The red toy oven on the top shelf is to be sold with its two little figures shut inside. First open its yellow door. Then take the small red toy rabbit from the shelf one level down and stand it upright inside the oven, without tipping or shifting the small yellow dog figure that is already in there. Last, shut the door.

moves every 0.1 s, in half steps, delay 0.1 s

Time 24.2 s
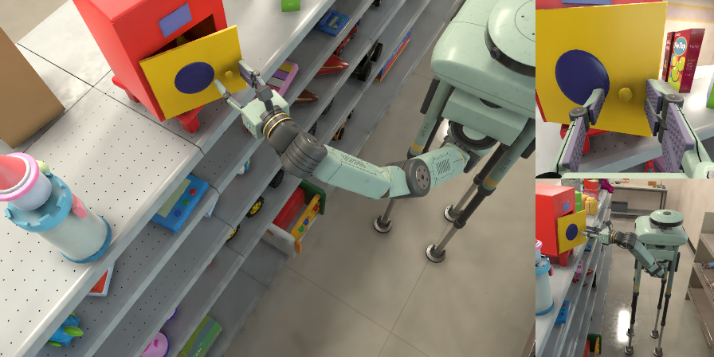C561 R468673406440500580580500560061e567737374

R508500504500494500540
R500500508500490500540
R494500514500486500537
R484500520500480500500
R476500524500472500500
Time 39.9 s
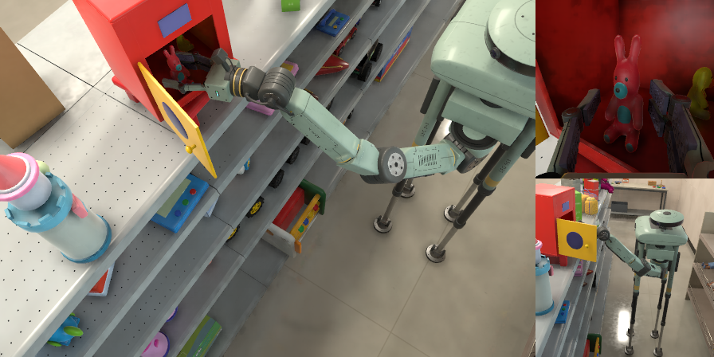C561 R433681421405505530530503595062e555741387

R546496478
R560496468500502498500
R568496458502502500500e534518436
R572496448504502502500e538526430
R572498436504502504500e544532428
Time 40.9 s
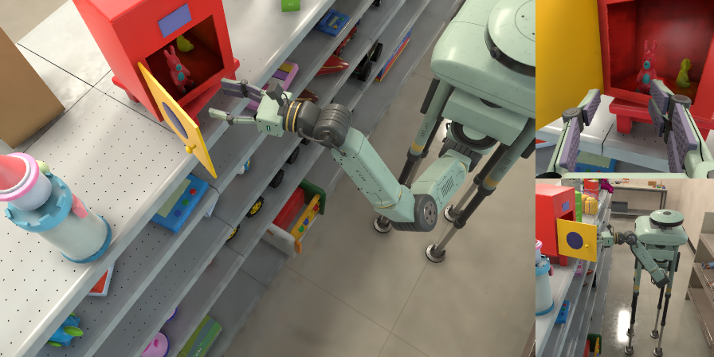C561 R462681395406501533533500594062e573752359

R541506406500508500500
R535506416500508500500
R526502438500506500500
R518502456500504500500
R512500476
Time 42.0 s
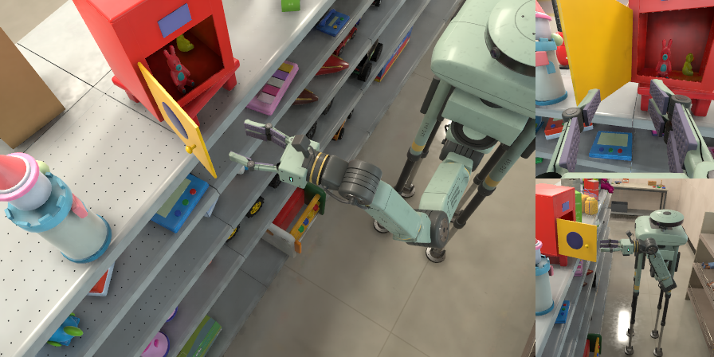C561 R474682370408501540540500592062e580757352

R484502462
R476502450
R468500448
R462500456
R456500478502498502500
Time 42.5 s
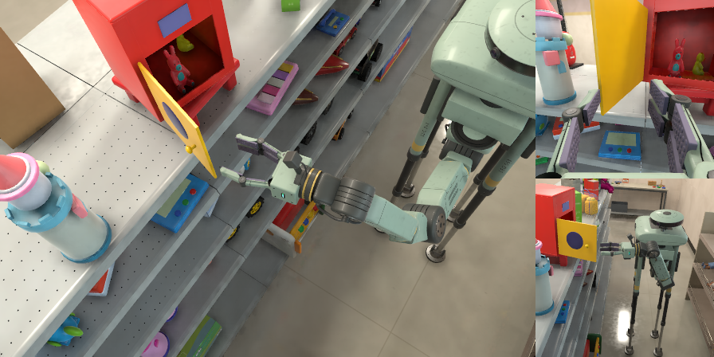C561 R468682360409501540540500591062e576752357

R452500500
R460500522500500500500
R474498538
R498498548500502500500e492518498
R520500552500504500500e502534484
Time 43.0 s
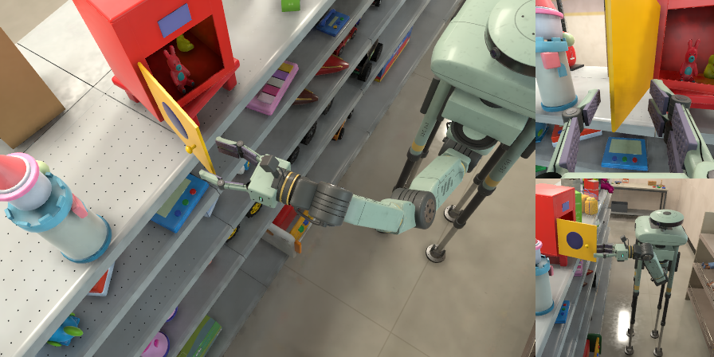C561 R459682362409500541541500591062e571748362

R540500558500508500500
R550500566500510500500
R554498572500512500500
R551500578500514500500
R543500584500516500500
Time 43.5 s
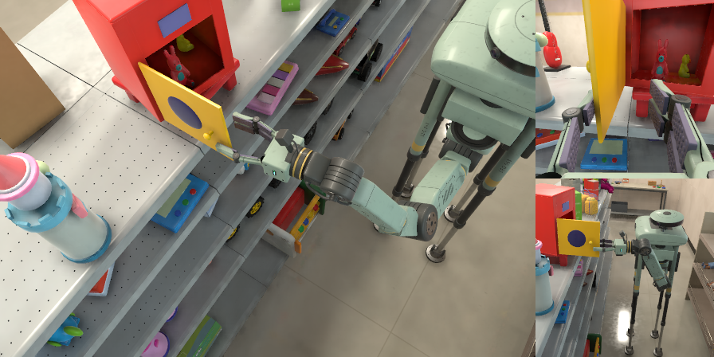C561 R468682378411500546546500589062e574756356

R535500590500516500500
R523500592500516500500
R513500592500516500500
R499500594500516500500e466500526
R489500592500514500500
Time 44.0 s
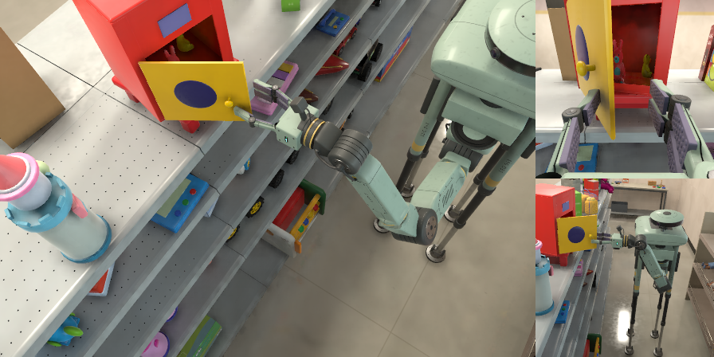C561 R476682400418500557557500582062e573759356

R481500590500512500500
R475500582500508500500
R474500568500506500500
R474500554
R476500538
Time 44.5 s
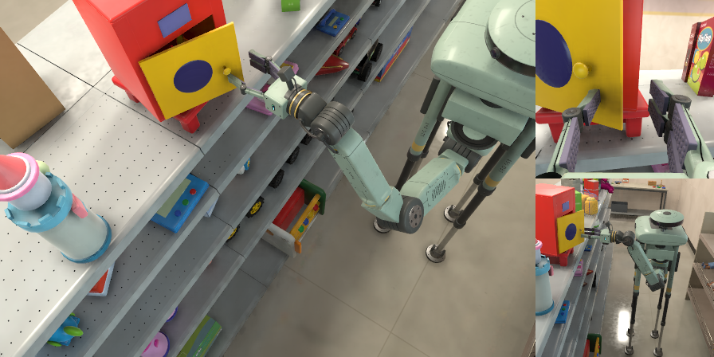C561 R471682423424500565565500576062e564757365

R480500530
R486500520
R490500514
R492500508
R494500504
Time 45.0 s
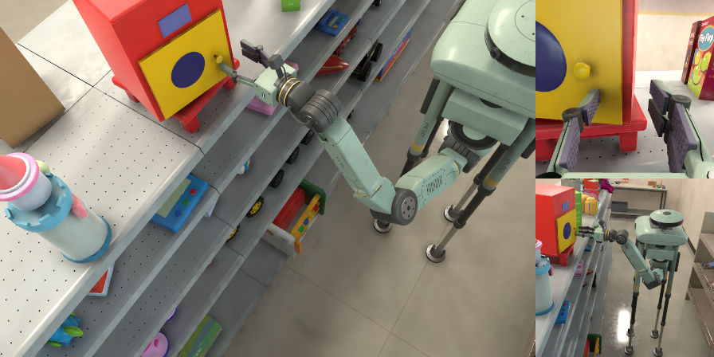C561 R467682429424500565565500576062e562755368

hold
R498500502
hold
hold
R506500496500500500540
R512500490500500500540
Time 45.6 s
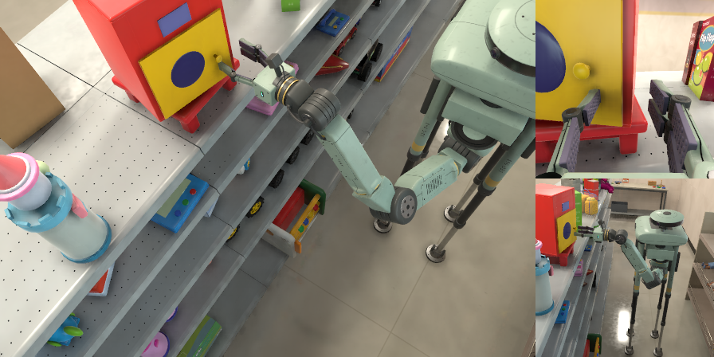C561 R466682430424500564564500576063e562755368

R526500476500502500540
R538500466500502500540
R548500458500500500540
R554500452500500500535e530518464
R552500454e528518468
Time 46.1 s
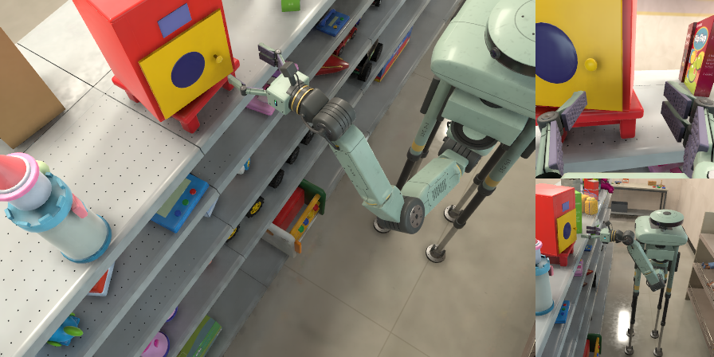C561 R476682421424500565565500576102e568758361

R544500460e524514474
R530500474e518508482
R518500484e508504492
R508500494
hold
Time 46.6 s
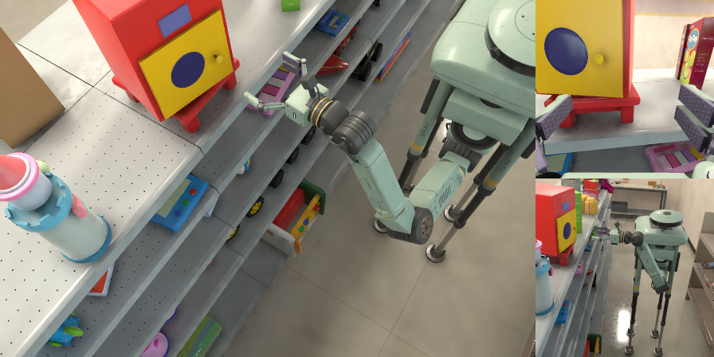C561 R484682415424500565565500576120e572761357

hold
R500500500
hold
hold
hold
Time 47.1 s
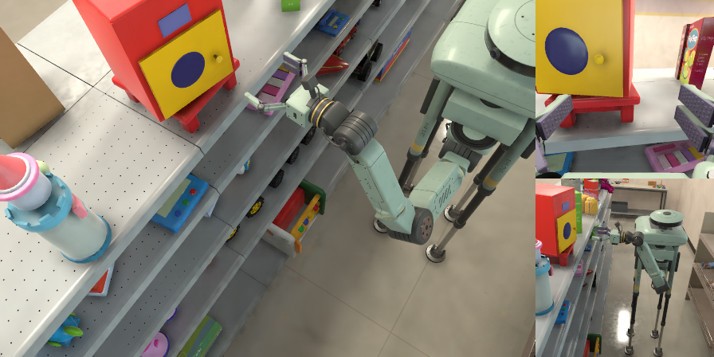C561 R484682415424500565565500576120e572760357

hold
hold
hold
hold
hold
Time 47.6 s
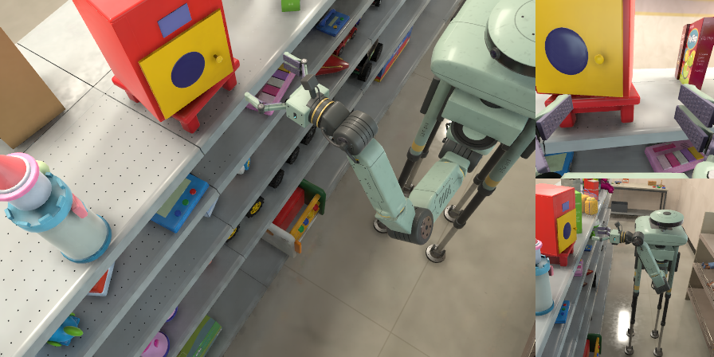C561 R484682415424500565565500576120e572761357

done
